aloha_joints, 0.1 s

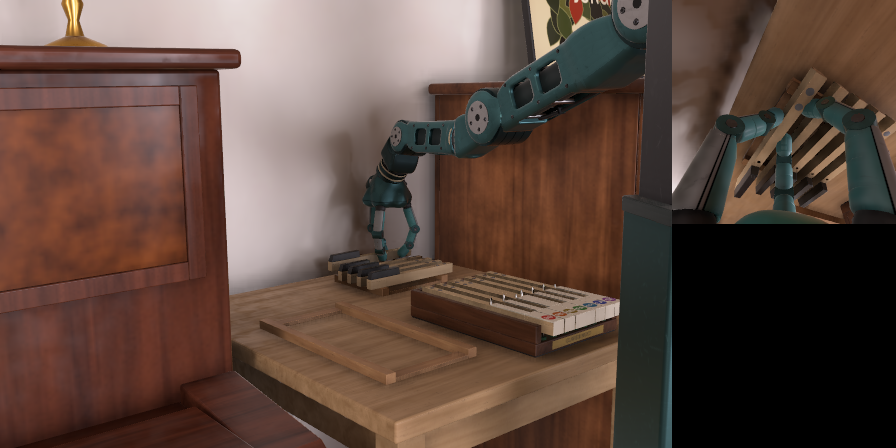R joints -23 60 28 8 -48 167, 667 263 46, 0 0 -100, -84 -54 0, 28, tips 0 -9 152, 25 14 153, -25 14 153. Torso joints 631. Base. Camera -845 481 371, 98 -7 -17, -8 -100 -2
[-0.402, 1.042, 0.485, 0.147, -0.837, 2.915, 0.19, 0.000, -0.009, 0.152, 0.025, 0.014, 0.153, -0.025, 0.014, 0.153, 0.631, 0.000, 0.000, 0.000]

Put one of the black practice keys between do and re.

[-0.402, 1.042, 0.482, 0.149, -0.834, 2.913, 0.09, 0.000, 0.005, 0.144, 0.018, 0.010, 0.150, -0.018, 0.010, 0.150, 0.659, 0.000, 0.000, 0.000]
